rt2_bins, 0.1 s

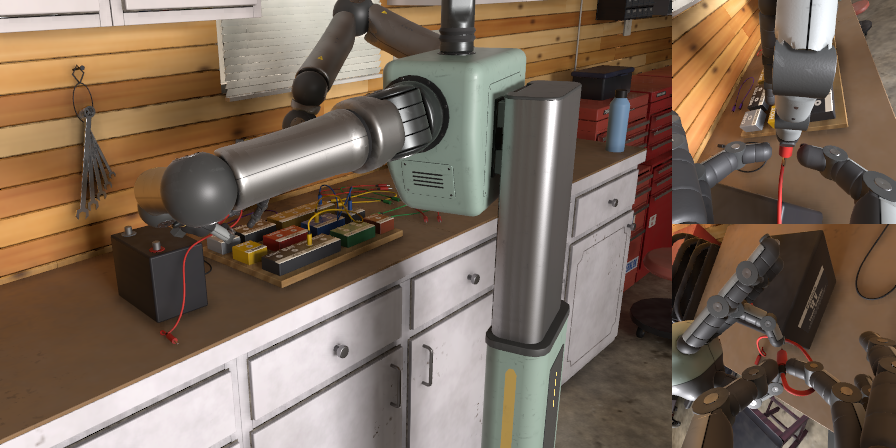R 494 147 212, 51 46 -73, 16 -88 -44, 5, tips 0 -14 144, 23 78 145, 0 9 146, -23 78 145. L 511 159 189, 16 -89 -43, -85 9 -52, 21, tips 0 21 129, 23 -97 134, 0 -18 130, -23 -95 136. Base. Camera -381 1207 658, 47 -82 -33, -87 -50 -2

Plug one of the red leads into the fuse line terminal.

0 128 128 128 128 128 128 255 128 128 128 128 128 128 128 128 128 128 128 128 128 128 128 128 128 128 214 128 128 128 128 128 128 128 128 128 128 126 126 128 128 128
